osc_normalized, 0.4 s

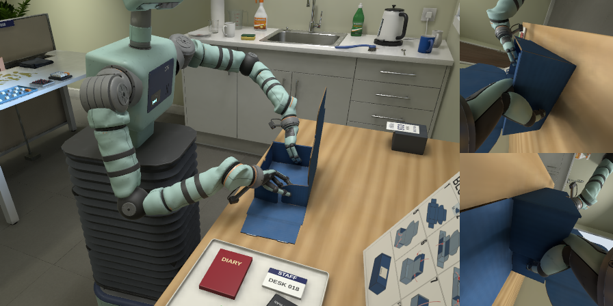R 549 -127 45, 84 -1 -54, 7 99 9, 0, tips 13 32 104, 17 42 105, 3 44 105. L 554 110 25, 46 -6 -89, 1 100 -6, 5, tips 12 -31 103, 17 -48 103, 3 -49 103. Base. Camera 615 -1030 658, -23 85 -48, 97 26 -1

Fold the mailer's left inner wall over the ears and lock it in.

[-0.001, -0.002, 0.000, 0.000, 0.000, 0.000, 1.00, 0.000, 0.000, 0.000, 0.000, 0.000, 0.000, 0.000, 0.000, 0.000, -0.002, -0.001, -0.051, 0.000, 0.002, -0.009, 1.00, -0.004, 0.025, 0.011, 0.000, -0.018, 0.010, -0.003, -0.008, 0.004, 0.000, 0.000, 0.000]
